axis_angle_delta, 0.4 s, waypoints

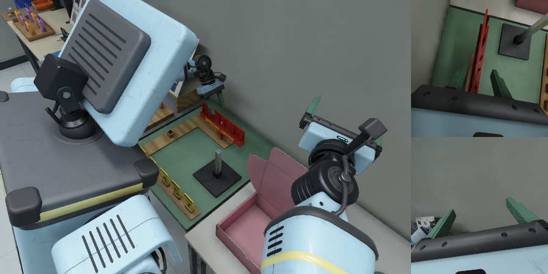R 513 -304 610, 89 44 -7, 43 -89 -13, 110. L 632 249 177, 6 -52 -85, -100 -9 -1, 50. Base. Camera 54 -479 974, 40 56 -73, 82 -57 1

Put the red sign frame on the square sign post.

right position: 0.0 0.0 0.0; rotation: 0.06 0.95 -0.31 0.3
left position: 0.1 -0.3 -0.9; rotation: 0.15 -0.95 0.29 0.1
